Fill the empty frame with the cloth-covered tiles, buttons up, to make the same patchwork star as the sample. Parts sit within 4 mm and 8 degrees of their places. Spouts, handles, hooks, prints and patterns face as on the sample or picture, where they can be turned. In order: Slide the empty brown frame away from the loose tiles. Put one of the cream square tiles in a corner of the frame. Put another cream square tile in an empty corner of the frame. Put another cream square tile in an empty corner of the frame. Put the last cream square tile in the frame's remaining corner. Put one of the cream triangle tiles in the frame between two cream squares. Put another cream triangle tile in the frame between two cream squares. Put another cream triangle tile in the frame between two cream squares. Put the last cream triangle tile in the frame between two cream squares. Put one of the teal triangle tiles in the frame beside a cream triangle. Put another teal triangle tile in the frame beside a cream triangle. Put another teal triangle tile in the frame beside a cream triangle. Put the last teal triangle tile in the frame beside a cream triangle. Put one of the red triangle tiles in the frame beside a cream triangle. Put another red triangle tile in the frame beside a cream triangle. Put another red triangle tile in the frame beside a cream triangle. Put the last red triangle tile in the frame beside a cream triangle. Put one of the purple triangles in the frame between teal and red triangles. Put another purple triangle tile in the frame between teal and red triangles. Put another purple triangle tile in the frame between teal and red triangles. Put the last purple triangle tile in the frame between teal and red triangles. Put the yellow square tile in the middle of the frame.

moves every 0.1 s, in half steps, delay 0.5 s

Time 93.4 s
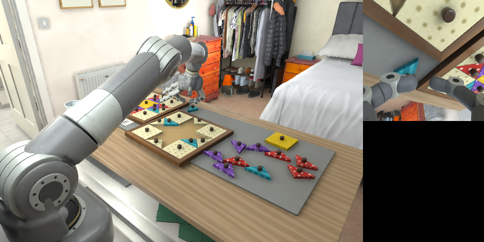C526 R509618541490591541402485510016t500479658i530623659m500518660r470621661e485543420

hold
R500504500
R500514500
R500524500
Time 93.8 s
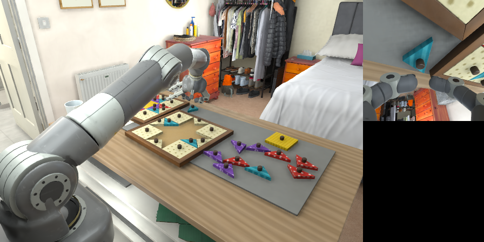C526 R515621550496586551403484519016t500479658i530623659m500518660r470625657e486548422

R502528501
R502524501t500504500i500502498m500496500
R500516500t500505500m500495500
R498510499t500505500
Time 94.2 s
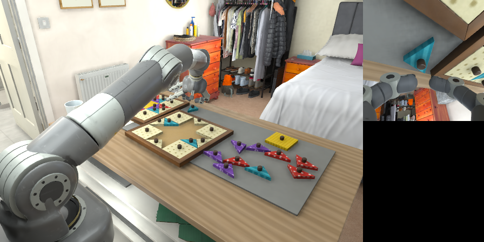C526 R515621550496586552403484519016t500479658i530623659m500518660r470625657e486548422

Rt500504500m500495500
Rt500499500m500499500
Rt500500499i500501499m500497498r500497503
R500500500i500499500r500494505
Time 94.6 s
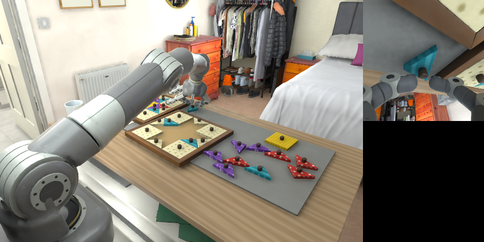C526 R515626550496586551403484519013t500480658i530622659m500517660r470625657e486550422

R501486498500502500500t500502499i500499501m500497498r500493506
R498468495r500496503
R486454474500506500500i500501499r500496503e503438467
R474452450500510500500t500502499r500496503
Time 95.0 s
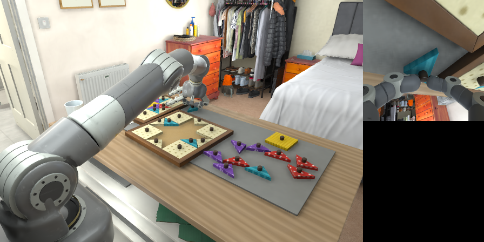C526 R515627550496586552403484519008t500483658i530622660m500514661r470625657e486550422

R468468431500512500500
R462490422500512500500i500498501m500497499
R457502418498514499500
R451502407498516499500i500496503
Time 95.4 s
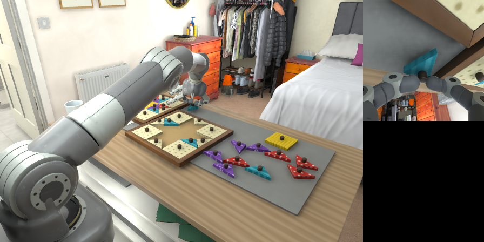C526 R515622549497586552403484520008t500482658i530619662m500514660r470618662e487544419

R448502398499518502500
R447504395499520502500
R448506398497520501500
R445506399496518501500
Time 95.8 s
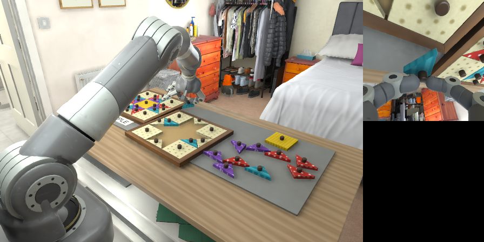C526 R507616534503585552406485530008t500482658i530617663m500514660r470615665e484522406

R445504399497518501500
R446504397497518501500
R446504402496518499500
R452506410496514499500
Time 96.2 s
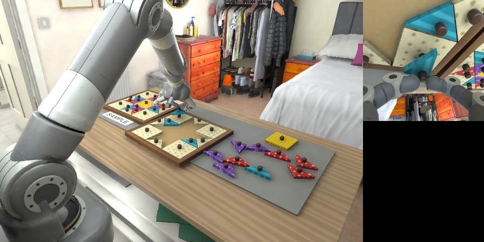C526 R496616512510585552411484543008t500482658i530615665m500514660r470615665e470503393

R459508425497512501500
R474512448497508501500
R484512473498504499500
R493510491
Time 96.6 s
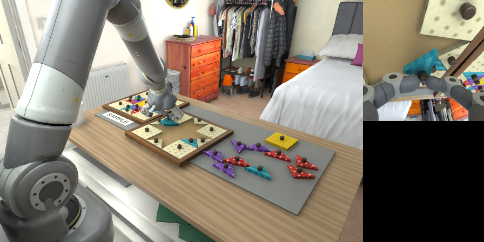C526 R484616489517585550418484556008t500482658i530614665m500514660r470615665e451491382

hold
hold
hold
R498516499
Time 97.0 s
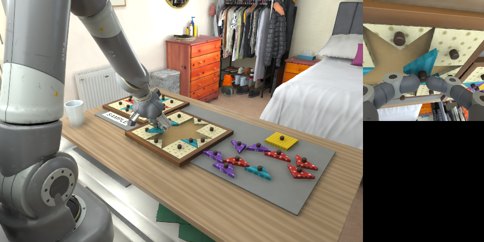C526 R477617475521585548423484561008t500482658i530614665m500514660r470615665e443488377

R499530497
R499534497
R498528499500502500500
R496518499
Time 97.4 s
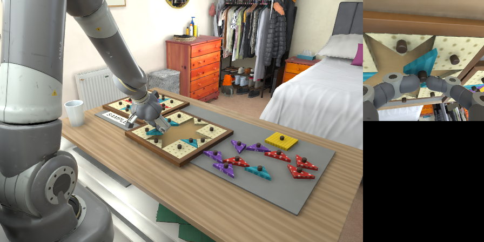C526 R476618474521585548423484562008t500482658i530614665m500514660r470615665e442487377

R494512500
R496510499
R496510499
hold
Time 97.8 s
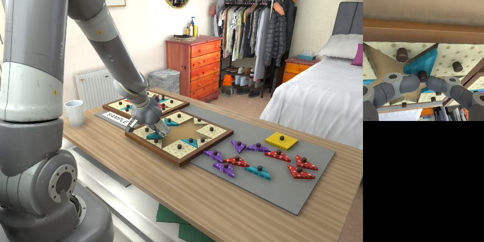C526 R476623473521585547423485562008t500482658i530614665m500514660r470615665e440489382

hold
hold
Rt500501499m500498499
Rt500499500m500499500
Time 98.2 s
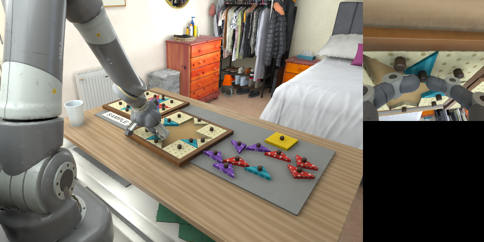C526 R475625473522585547424485563008t500482658i530614665m500514660r470615665e438490384

R500502500t500498500m500502500
R500498500t500497500m500503500
R503484499t500497500i500501499m500505500r500501499
R506470496499502502500i500506496r500505496
R523472485497506503500t500499500i500508494r500507494
R541482475494508504500i500508494r500507494
R551488472493510506500r500506496e519494471
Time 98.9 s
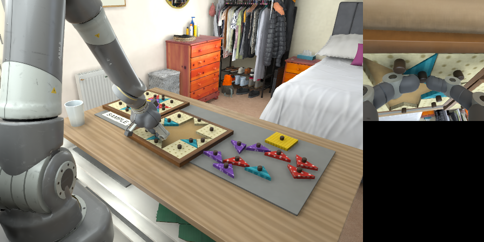C526 R475625473522585547424485563010t500481658i530614665m500514660r470615665e438490384

R569492461493516508500i500502498e515496478
R587498449490520509500i500502498r500502498e526498482
R600502441490522511500e533500485
R603502440491524514500i500504497
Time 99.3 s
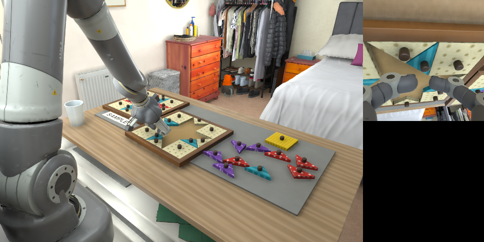C526 R478620472522586546425485565016t500479658i530620662m500518661r470618662e442488378

R600502441490526516500
R602502442488526515500i500502498r500501500
R605502440490526516500
R602502442492526516500
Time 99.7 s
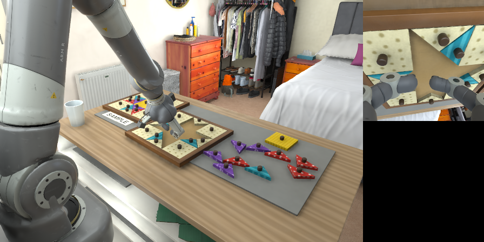C526 R493618463522590538434485574016t500479658i530622660m500519661r470624657e447487373

R601500439492526516500
R603502440492526516500
R602502442495524515500
R603502440496524516500
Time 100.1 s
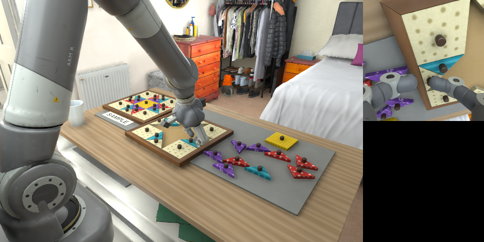C526 R515618449517595527452484586016t500479658i530625657m500519661r470625657e457489372

R595504443497522514500
R585508448498518512500
R562514463497512508500
R538520478499508504500
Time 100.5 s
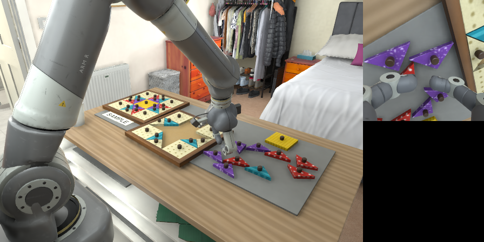C526 R538618436509598519472484595016t500479658i530625657m500519661r470625657e469493372

R517514489499504502500
R505506498
hold
hold
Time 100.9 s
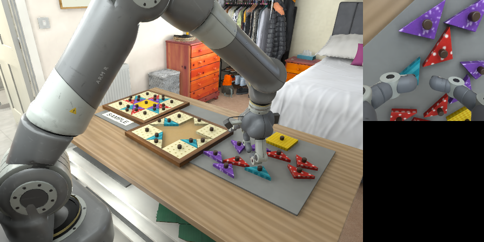C526 R560619422500599516491484598016t500479658i530625657m500519661r470625657e485502372

R500514500
R500526500
R500530500
R500526500t500504500m500495500
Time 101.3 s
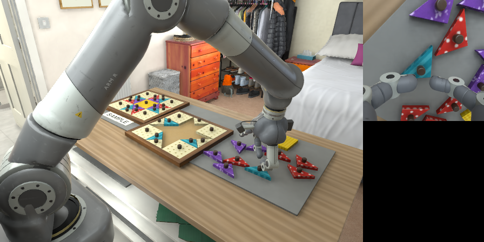C526 R564621420499599515493484599016t500479658i530625657m500519661r470625657e487504372

R500516500t500505500m500494500
R500508500t500505500
Rt500504500m500494499
R498504499t500499500m500498499
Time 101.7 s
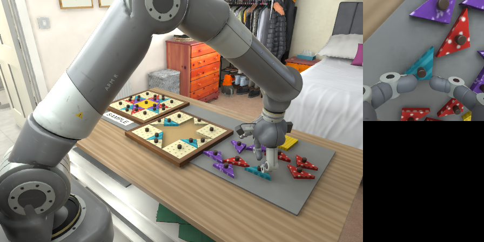C526 R564623420499599515493485599016t500479658i530625657m500519661r470625657e488505372

Rt500500499i500497503m500497498r500498502
R500500500i500494505r500496503
R500484500t500501499m500496498r500496504
R498466506501494498500i500497503r500497503
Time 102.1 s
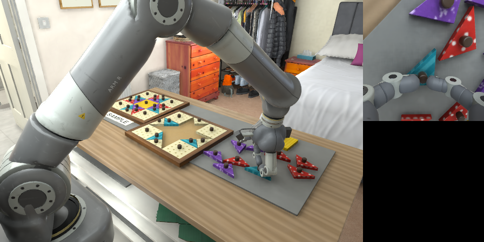C526 R564627420499599515493485599008t500483658i530625657m500514661r470625657e490506373

R483454528500480500500i500496503m500497499r500495504
R467454554500468500500i500496503r500497502
R455474582500456500500i500497502r500499500
R445492597499448502500i500498501
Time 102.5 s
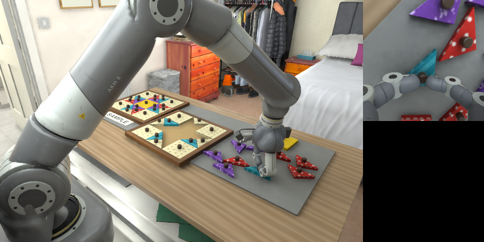C526 R564627420499599515493485599008t500482658i530622659m500514660r470623659e490506373

R443500603499444502500
R441502602500442500500
R442502600500442500500
R442504600500442500500
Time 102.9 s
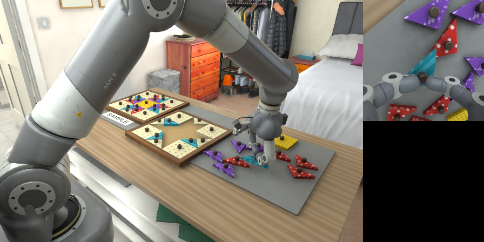C526 R560618426497599516479484597008t500482658i530617664m500513661r470615665e486503373

R442504600502442501500
R441502602502442501500
R442502600500444500500
R442502600500446500500
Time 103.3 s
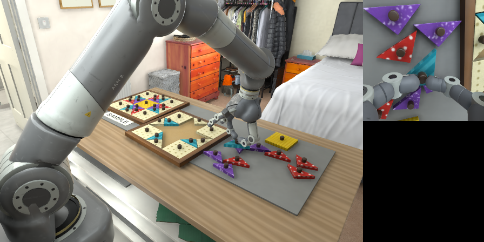C526 R548616448491599512441485579008t500482658i530615665m500513661r470613666e487507380

R447504593500452500500
R453506581501460498500
R464508559503474499500
R476510536502484501500
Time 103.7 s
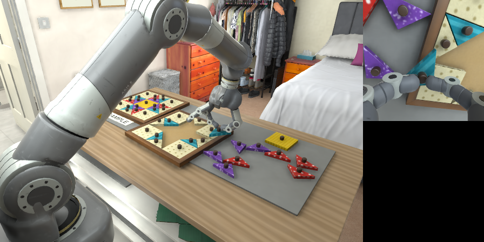C526 R533616473486599506410484540008t500482658i530615665m500513661r470613666e488517395

R490508516
hold
hold
hold
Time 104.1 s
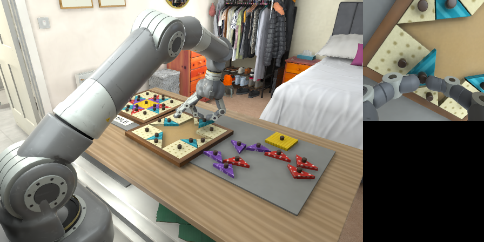C526 R522617493485599501401485507008t500482658i530615665m500513661r470613666e487527408

hold
R500516500500498500500
R500530500500496500500
R500532500
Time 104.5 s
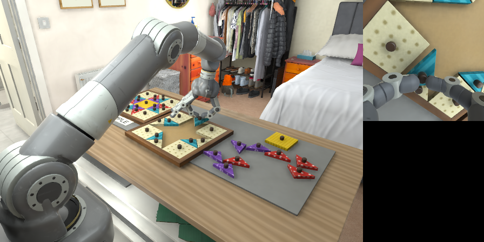C526 R520618496484599500401484502008t500482658i530615665m500513661r470613666e486529410

R502526501
R503518499
R504512499
R504508499
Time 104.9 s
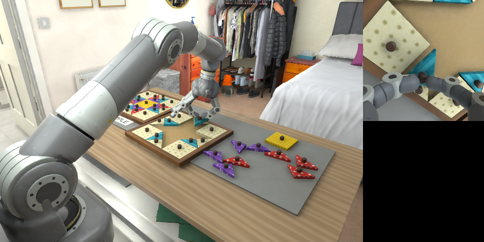C526 R520620496484599500401484501008t500482658i530615665m500513661r470613666e487530410

R502508501
hold
hold
Rm500498499r500505496
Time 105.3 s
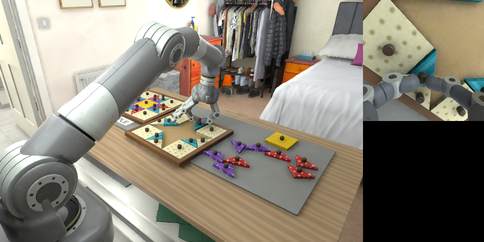C526 R520624496484599500401484501008t500482658i530615665m500513661r470613666e487531411

Rt500501500m500499500r500502499
R501502498t500499500m500501500r500501500
R501498498t500497500m500502500
R503484499t500496500m500504500
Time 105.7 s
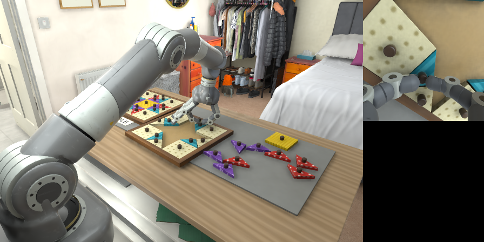C526 R521625496484599500401484501008t500482658i530615665m500513661r470613666e488532411

R506470496500504500500t500498500i500504497m500505500r500504497
R530468477500516500500i500507495r500507494
R557474455500528500500i500508494r500509492
R578484437500538500500i500506495m500501499r500505496
R585496431500542500500r500505496
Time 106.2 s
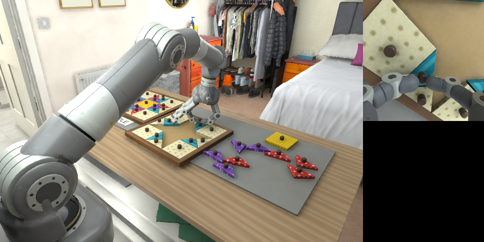C526 R521624496484599500401484501012t500480658i530615665m500515661r470613667e488532411

R587502430500546500500i500502498r500505496
R587502430500548500500r500505495
R588502428500550500500i500501499r500504496
R587500430500550500500
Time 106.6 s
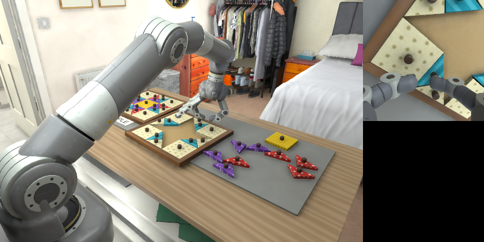C526 R532618487485599503403485520016t500479658i530622659m500519661r470617663e490527404

R587502430500550500500r500505496
R587502432500548500500
R587502430500548500500
R587502432500546500500r500501499
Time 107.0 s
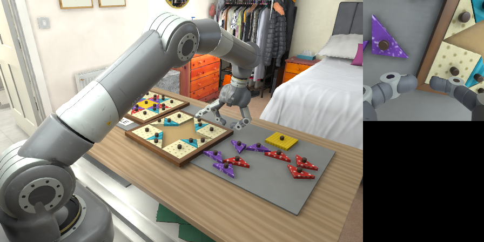C526 R549618474487599508415485550016t500479658i530624657m500519660r470621660e495525397

R578506437500538500500
R569510444501530498500
R548514462501522498500
R527518478498514499500
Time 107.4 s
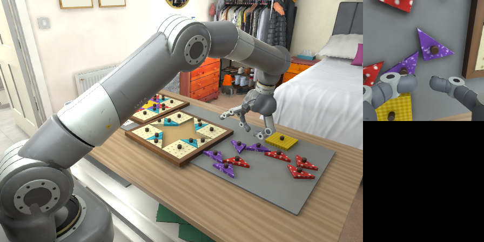C526 R568618458490599512440484578016t500479658i530624657m500519660r470624657e500525390

R511514493498506499500
R503506499501502498500
hold
hold
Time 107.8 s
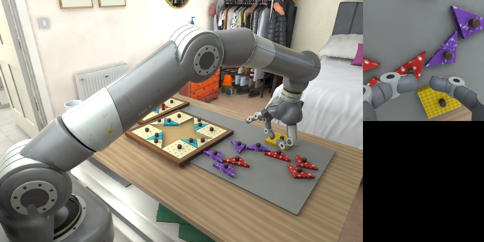C526 R585619445494599515464484592016t500479658i530624657m500519660r470625657e506530385

R499516502
R497526501
R498530499
R501524498t500504500m500496500
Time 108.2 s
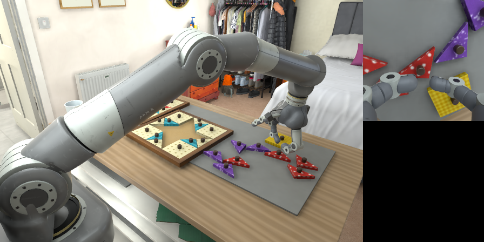C526 R587621443495599515469484594016t500479658i530624657m500519660r470625657e508531384

R500518500t500505500m500495500
hold
R500504500t500504500m500495500
Rt500501500m500499500
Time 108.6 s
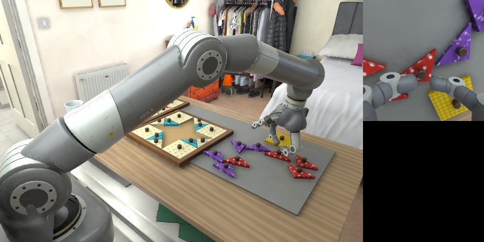C526 R587625443495599515468484594016t500479658i530624657m500519660r470625657e508532384

Rt500500499i500498502m500498499r500498502
R500500500i500495504r500496504
R498484499500498500500t500501499i500494505m500496498
R494464500500494500500i500494505r500496503
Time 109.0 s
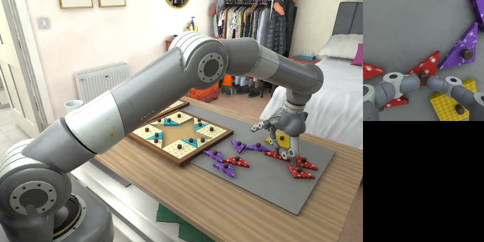C526 R587627443495599515468484594008t500483658i530624657m500515660r470625657e509533384

R468454505500484500500i500496504m500497499e474462501
R436456513500474500500i500496503r500498502
R407472521500466500500r500496503
R390490522497460501500i500499500
R386500520497456501500i500499500r500498501
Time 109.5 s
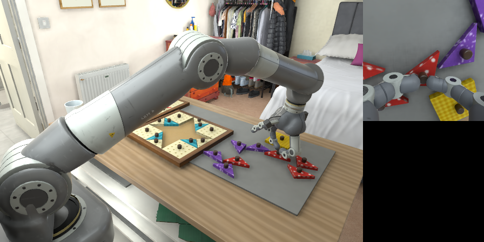C526 R587626443495599515468484593008t500483658i530621660m500514660r470622660e508533384

R385502524499454502500r500498501
R385502524499454502500
R385502522499454502500
R385502522499452502500
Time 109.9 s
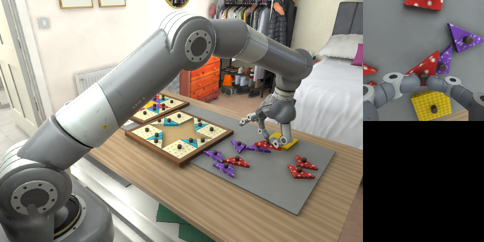C526 R571616446492599514448484584008t500483658i530615665m500514660r470617663e498518383

R385502522500452500500
R385502524500454500500
R387502525499454502500
R387502525499456502500
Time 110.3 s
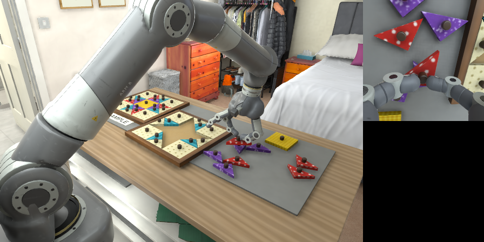C526 R545616451488599510422485560008t500483658i530614665m500514660r470614665e488508381

R387502523499458502500
R392502520499462502500
R407504517497468501500
R433508514499478502500
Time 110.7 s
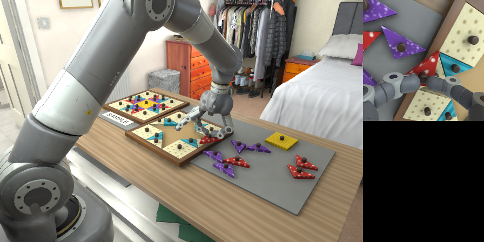C526 R520616456486599505405485528008t500483658i530614665m500514660r470614665e479502381

R457510508499488502500
R482508504500494500500
hold
hold
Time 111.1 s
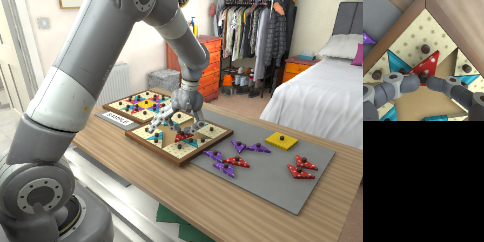C526 R498616461485599501401485501008t500483658i530614665m500514660r470614665e473499383

R501502498
R501504498
R500516500500502500500
R500528500500504500500
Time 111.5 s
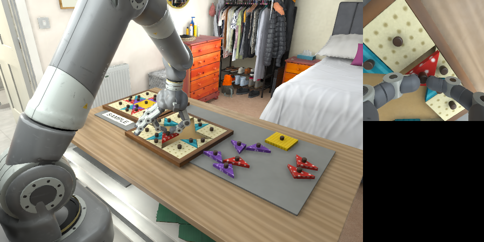C526 R487618463485599498402485489008t500483658i530614665m500514660r470614665e471499384

R501530498
R501526498
R499518497
R499512496
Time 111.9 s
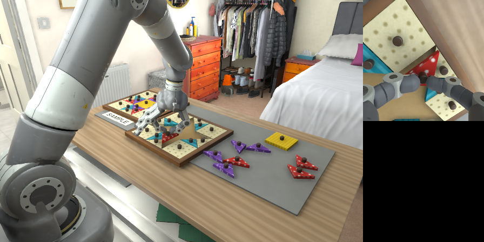C526 R487618463485599498402485489008t500483658i530614665m500514660r470614665e471499385

R499508496
R501508498
hold
hold
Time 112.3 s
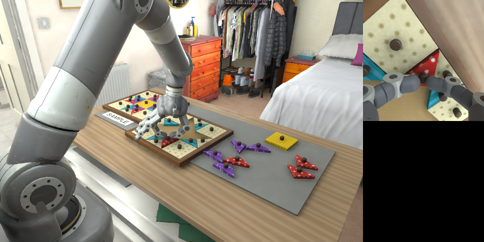C526 R487624463485599498402485490008t500483658i530614665m500514660r470614665e473501386

hold
Rt500501500m500498499
R500502500t500500499m500499500
Rt500498500m500502500
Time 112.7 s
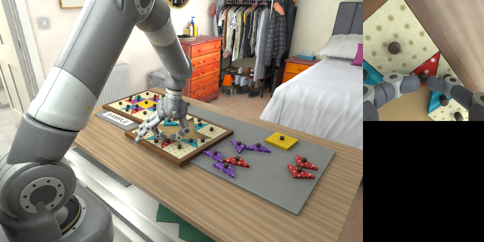C526 R487625462485599498402485490008t500483658i530614665m500514660r470614665e473501386

R500498500t500497500m500503500
R503482499500502500500t500496500m500504500
R510466495500506500500t500498500i500505497r500505497
R542466479500514500500i500507495r500507495
R577476464500524500500i500507495r500507494
R602488454499532502500i500505496r500504496
R610498451499538502500i500504497r500505496
R608504448500540500500i500503498r500508493
